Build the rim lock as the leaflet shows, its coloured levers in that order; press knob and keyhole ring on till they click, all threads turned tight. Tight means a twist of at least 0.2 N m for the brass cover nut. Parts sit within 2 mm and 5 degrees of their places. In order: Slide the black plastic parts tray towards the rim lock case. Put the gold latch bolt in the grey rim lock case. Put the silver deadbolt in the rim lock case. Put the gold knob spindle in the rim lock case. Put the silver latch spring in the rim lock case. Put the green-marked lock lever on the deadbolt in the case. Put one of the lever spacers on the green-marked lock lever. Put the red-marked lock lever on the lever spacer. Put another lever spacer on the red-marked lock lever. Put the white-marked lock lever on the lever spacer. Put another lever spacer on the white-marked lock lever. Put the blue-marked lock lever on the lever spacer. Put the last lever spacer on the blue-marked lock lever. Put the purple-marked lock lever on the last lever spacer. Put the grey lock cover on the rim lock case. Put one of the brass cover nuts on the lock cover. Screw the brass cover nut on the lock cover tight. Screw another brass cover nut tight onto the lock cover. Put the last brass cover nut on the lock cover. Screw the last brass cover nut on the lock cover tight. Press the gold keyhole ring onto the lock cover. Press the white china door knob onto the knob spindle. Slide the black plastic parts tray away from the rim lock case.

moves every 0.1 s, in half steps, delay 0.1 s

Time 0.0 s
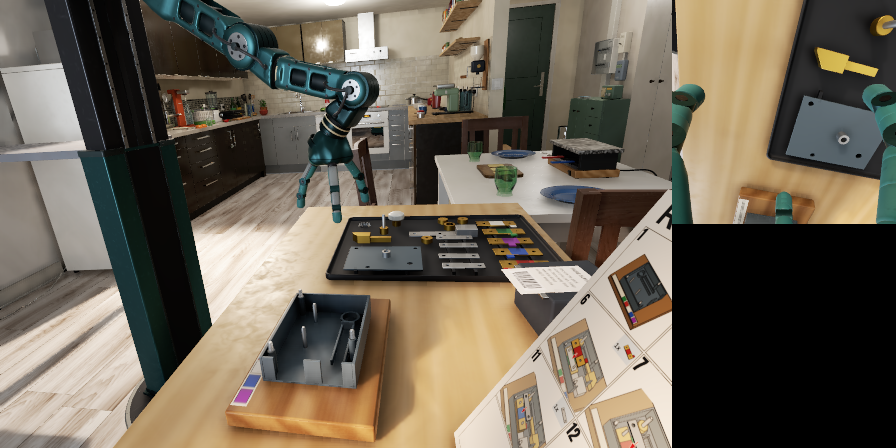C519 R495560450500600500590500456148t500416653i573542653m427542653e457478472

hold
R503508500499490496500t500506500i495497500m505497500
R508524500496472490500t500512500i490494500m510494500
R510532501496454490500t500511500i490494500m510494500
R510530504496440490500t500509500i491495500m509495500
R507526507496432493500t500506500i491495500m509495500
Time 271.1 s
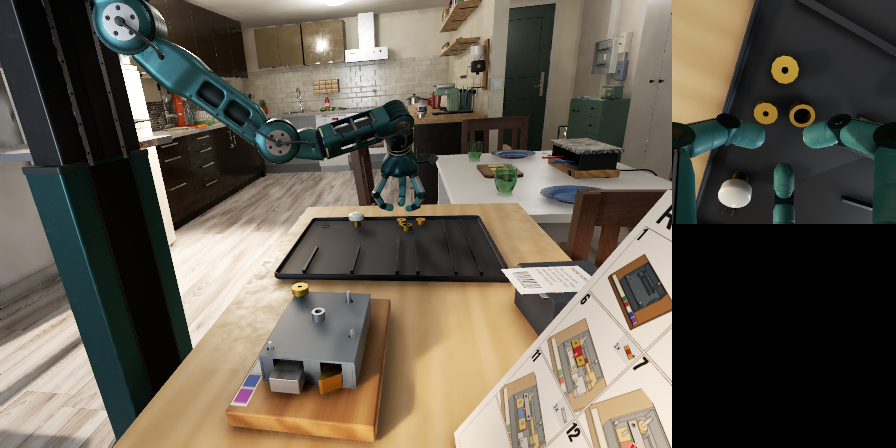C519 R537578490499600499479499402037t500473636i523513637m477513637e469523463

R507508518503488497500
hold
R500500500
hold
R500504500
R499520499
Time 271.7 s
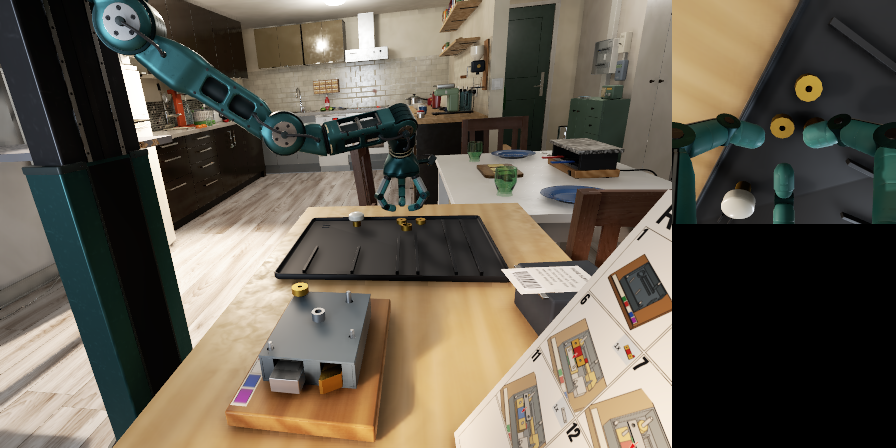C519 R538579492500600500484500401037t500473636i523513637m477513637e470522464

R497536500499502501500
R497540500
R500532500
R500522500
R500514500
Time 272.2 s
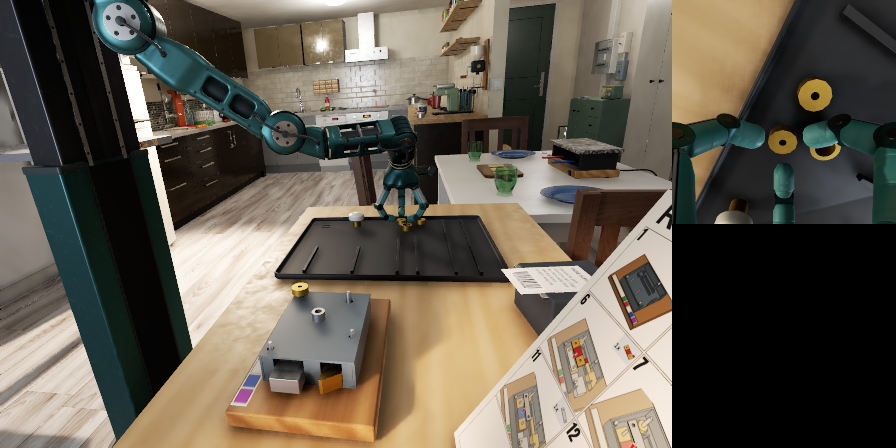C519 R538588492499600500483499401037t500473636i523513637m477513637e471521464

hold
R500502500
hold
Rt500505500i495497500m505497500
hold
Rt500505500m505497499
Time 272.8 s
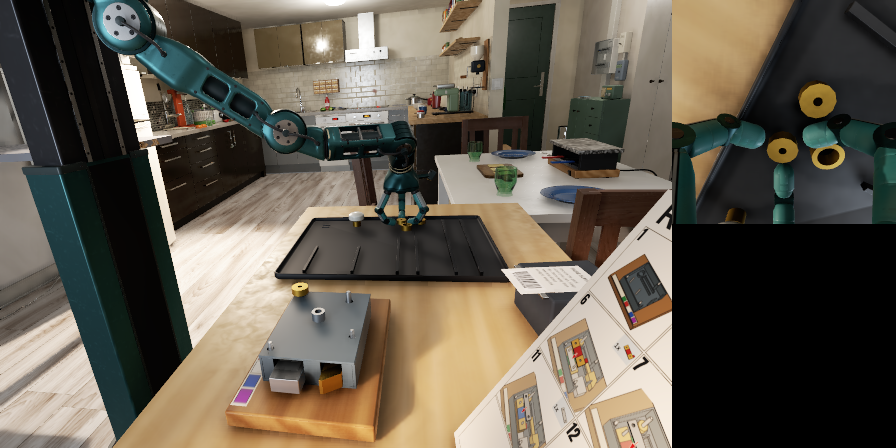C519 R538589492499600500483500401032t500476636i521512637m479512637e471521464

Rt500503500i495497499m505497499
Rt500503500i495497500m505497500
Rt500503500
Rt500500499i498499499m502499498
Rt500504497i494496495m507496494
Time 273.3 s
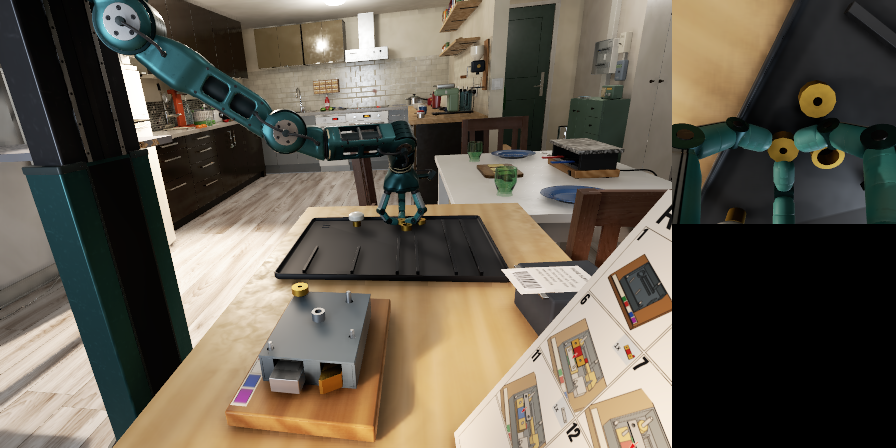C519 R538589492500600500483500401022t500480637i516509637m484509638e471521464

Rt500507495i489494491m512493491
Rt500506496i492495494m509495494
R500496500t500505497
R500488500
R500480500t500504498
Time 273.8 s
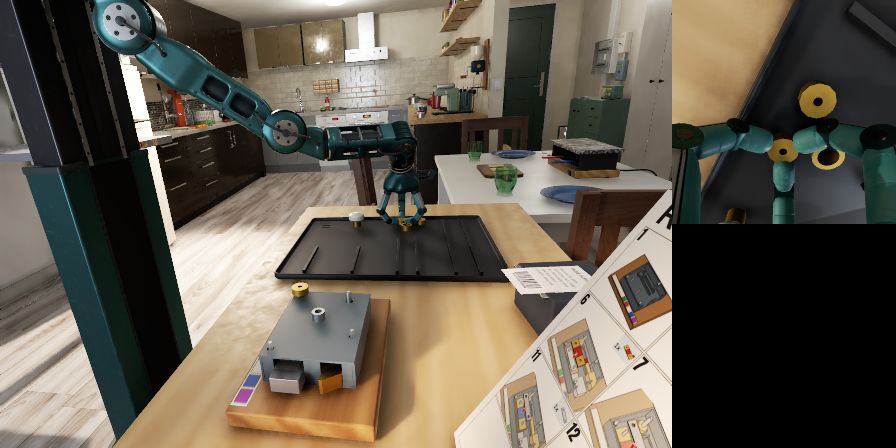C519 R538588492499600500483500401020t500480635i515509636m485509636e470521464

R500474500
R500466500
R500454500
R499458499
R499478499
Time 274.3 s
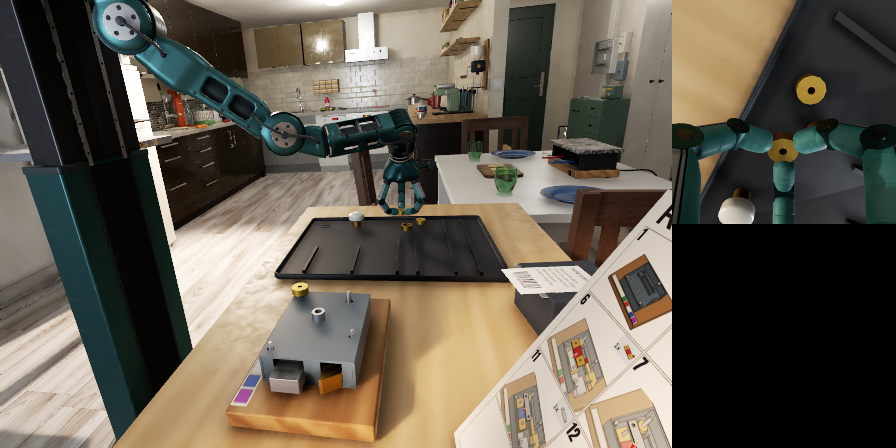C519 R538579492500600500483500401020t500480635i515509636m485509636e470522464

R500494500
hold
hold
R498490470501504501500
R495480436501508504500
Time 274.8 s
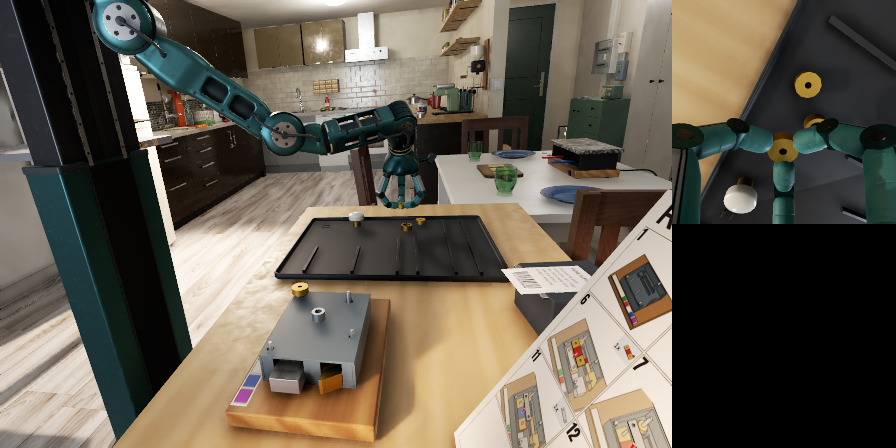C519 R538578492499600500483500401020t500480635i515509636m485509636e470522463

R488476405501512504500
R483478389502514507500
R481480379502516507500i492495494
R479480374500516506500t500506497i490494493m510494493
R478482376500516506500t500507496i489493492m511493492
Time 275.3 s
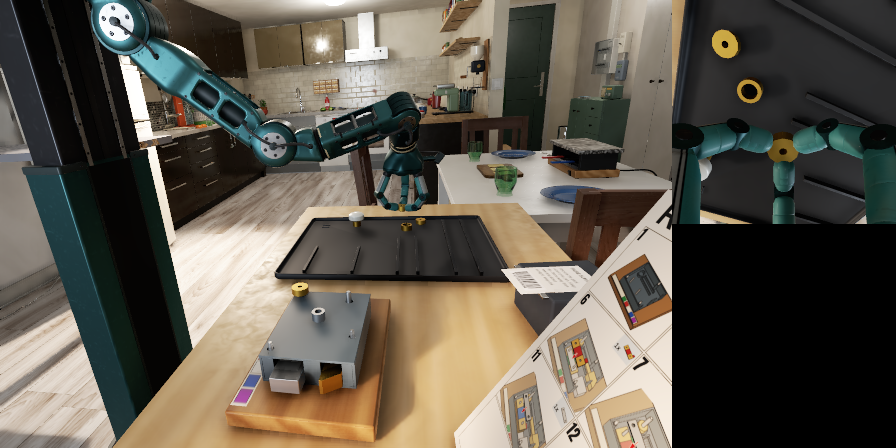C519 R534572464495600502471500404020t500480635i515509636m485509636e466527448

R475482376500516506500m512493491
R472484376499518504500
R472484376500518503500t500504498i492495495m508495495
R471484375500518503500t500505498i491495494m509494494
R471484375499518501500t500504498i492495494m508495494
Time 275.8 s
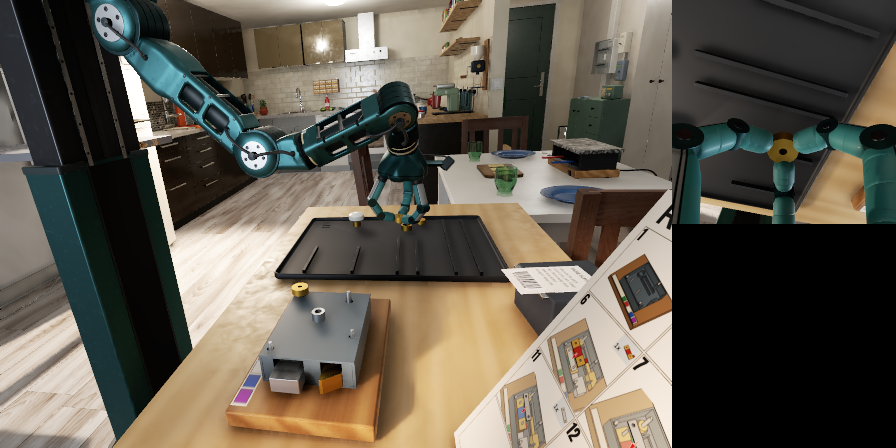C519 R527567431492600504456500410020t500480635i515509636m485509636e462527432

R468488377499518501500
R465488378497518500500
R465488378497518500500
R463488378497518500500
R460490378497520500500
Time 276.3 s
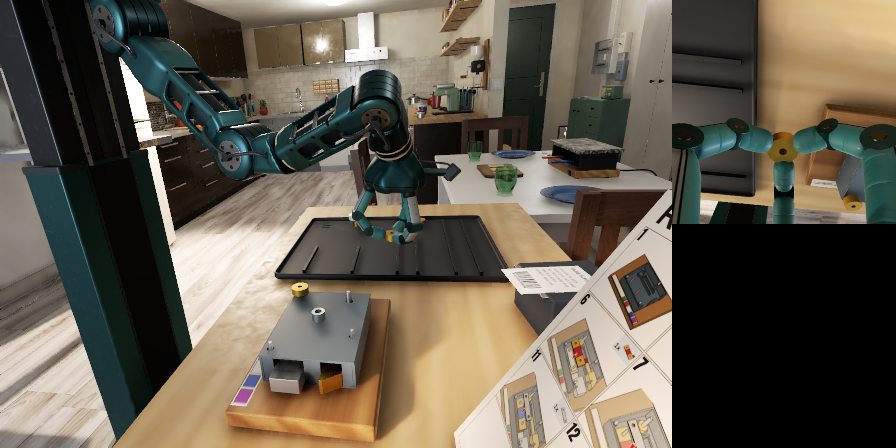C519 R518564398493600504441499419020t500480636i515509636m485509636e458523415

R458492379496520499500
R458496382496520496500
R458500385496520496500
R460506395496520496500t500505497i491494493m509494493
R462510410494518497500t500506496i490494492m511493492
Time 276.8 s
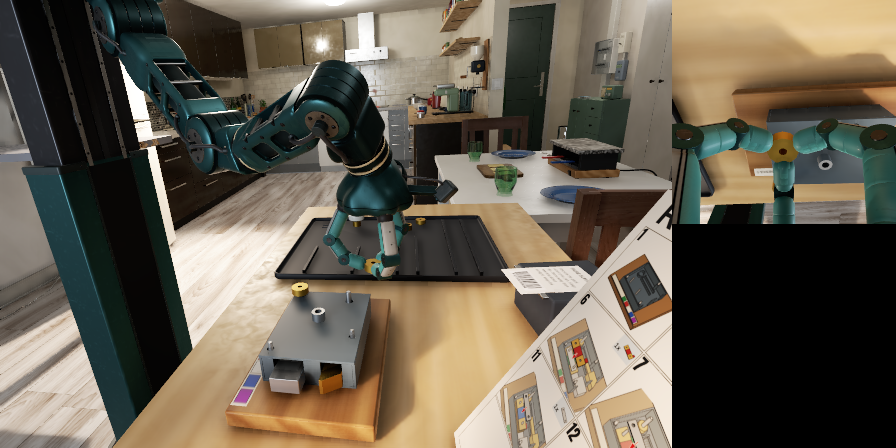C519 R507563366496600503427499431020t500480636i515509636m485509636e452516400

R466516431494514497500t500507496i489493491m512492491
R474520450494510497500m512492491
R487514473497506497500t500504498i492495494m508494494
R497504492
Rm508494494
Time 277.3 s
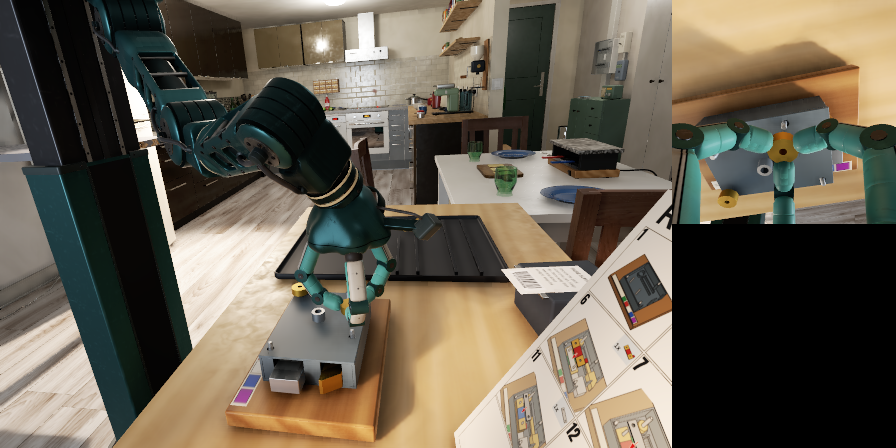C519 R500567352499600500421499439020t500480635i515509636m485509636e448513395

Rm508494494
hold
R499506501
R497512503
R499518501500502500500
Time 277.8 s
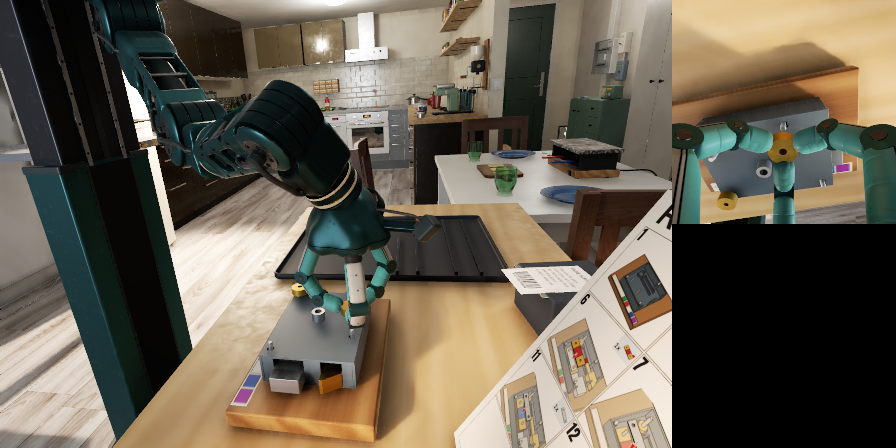C519 R500569352499600500421499439020t500480635i515509636m485509636e448514395

R500518500
R499518501
R499516501
R500514500
R500510500
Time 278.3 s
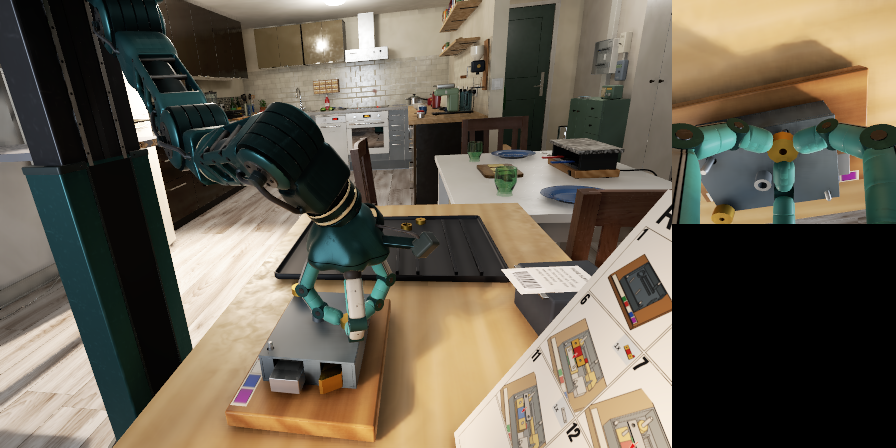C519 R500573352499600500420499440020t500480635i515509635m485509636e447515395

R500508500
R500508500500506500500
R500504500499546501500
R499502501499588501500m509494494
R500502503499610499500t500505497i490494493m510493493
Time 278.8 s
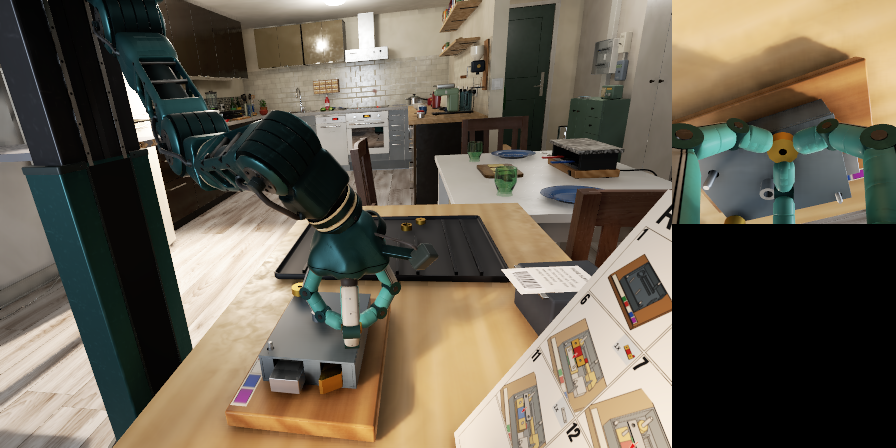C519 R500574352498600500405498468020t500480635i515509635m485509635e445521399

R500502503500614497500t500506497i489493492m511492492
R500502503499616499500t500507497m511492492
R501502501499608499500m511492492
R501502501499568499500i489493492m511492492
R501500501499526499500i489493492m511492492
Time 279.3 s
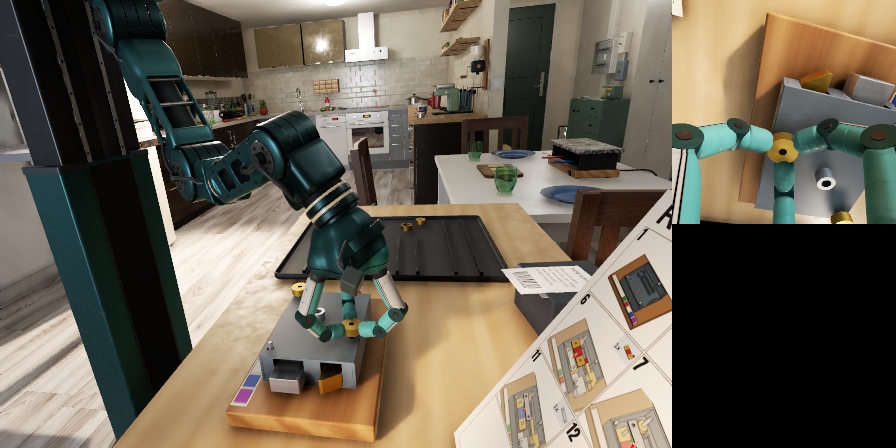C519 R500574353499600501416499555020t500480636i515509635m485509635e443531410

Ri489493492m511492492
Rt500507496i489493492m511492492
Rt500504498i493495495m507495495
R501502501t500501499i497498498m503498498
Rt500499500i501500500m499500500
Rt500499500
R500502500501496501500t500498500i501501500m498501500
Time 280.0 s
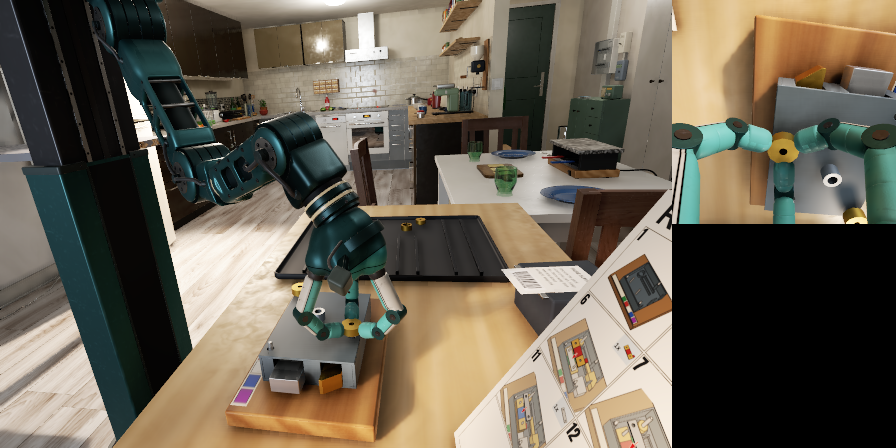C519 R500574353500600501418499557023t500479636i517510636m484509636e443531410

R501504499500482500500t500497500i502501500m498501500
R506504497497472500500t500494500i505503500m494503500
R521502498496478499500t500494500i508505500m493504500
R534500499t500496501i506504501m494503501
R520500508
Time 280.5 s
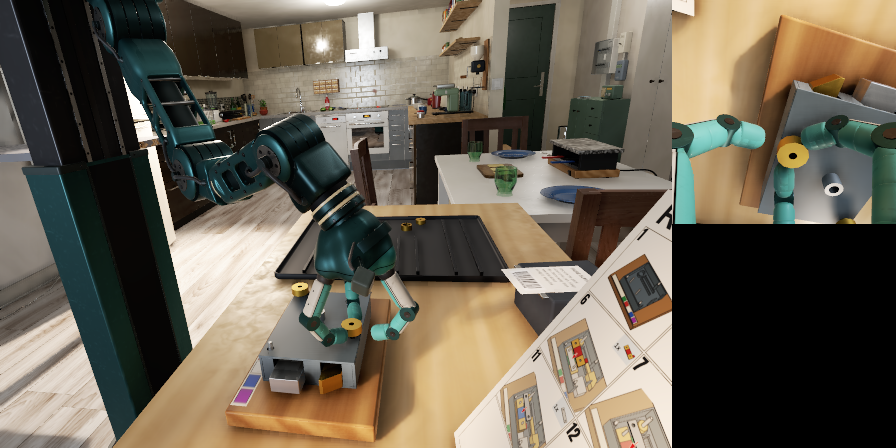C519 R504575352500600499410500543039t500472636i525515636m477513636e445529409

R497498517
R486500526
R484500529i497498499
R475502520i496497499
R468502505i495497498
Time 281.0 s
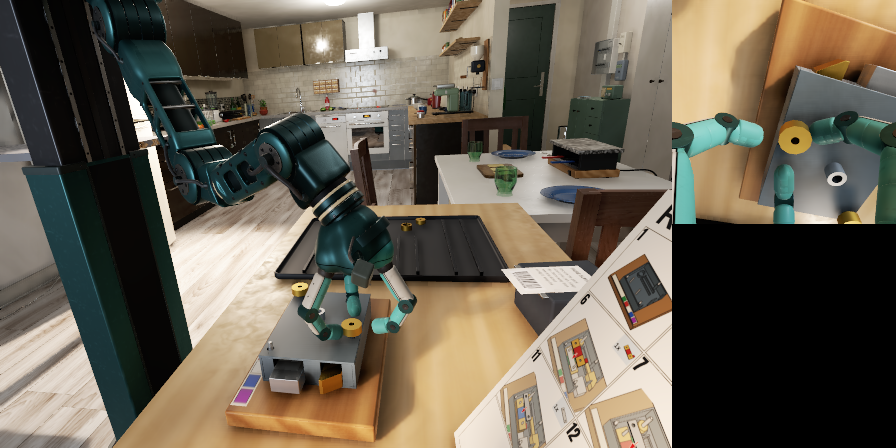C519 R501575357500600499410501543041t500472637i526515637m476514637e442533413

R473500488i498499499
R484500476
R484502471
R483502472
R492500470t500503498
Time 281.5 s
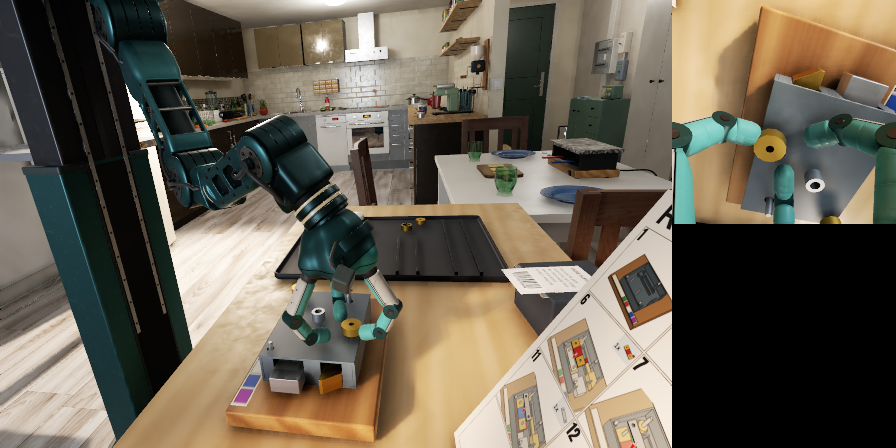C519 R496575352500600499410500543041t500469638i524514636m476514637e440533410

R511498469t500504498i501500500
R525498483t500502499
R528500500t500500501
R533500501
R532500498
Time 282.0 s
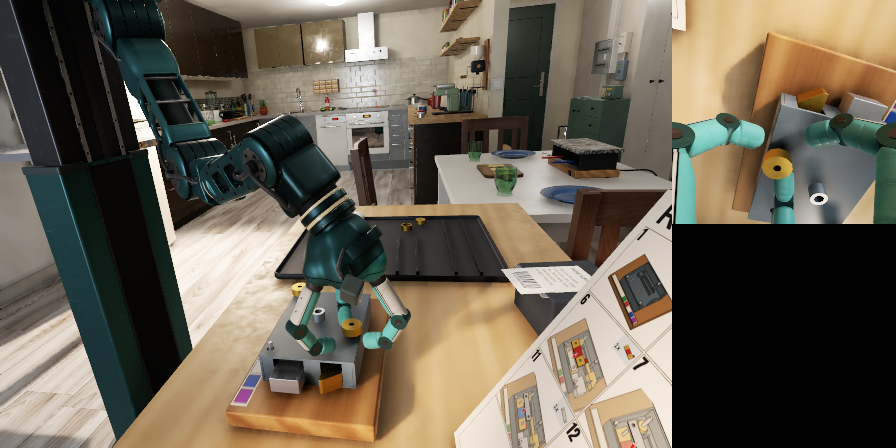C519 R501575349500600500410500543042t500472637i524514636m472516638e443528407

R530500509m505497498
R520500525
R502500530
R486498526m499500500
R484500529
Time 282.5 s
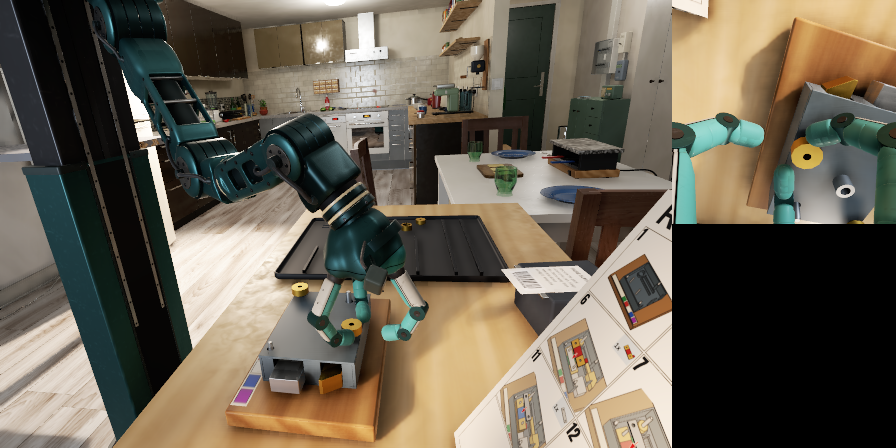C519 R504575353500600499410500543041t500472637i527516637m477514636e444530410

R486502529
R478502520i496498499
R468500505
R473500488
R484500476
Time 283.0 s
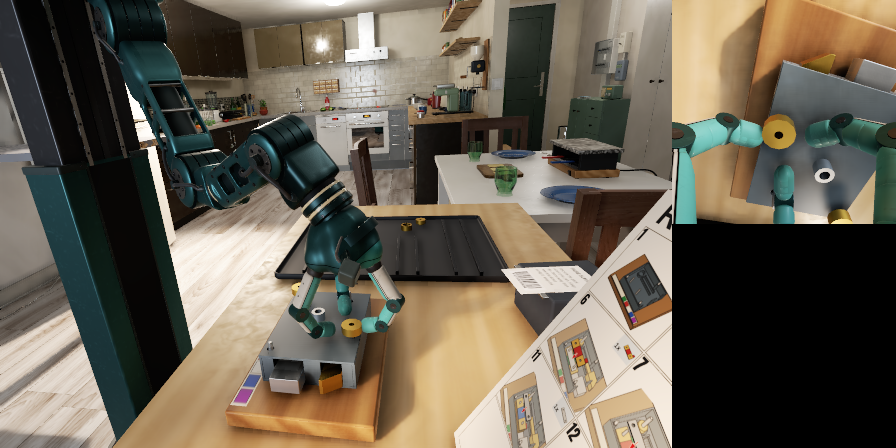C519 R498575356500600499410501543040t500471637i524514636m475514636e440534413

R484502471t500501499i501500500
R483502472
R495502470t500503498
R511500469
R522498483
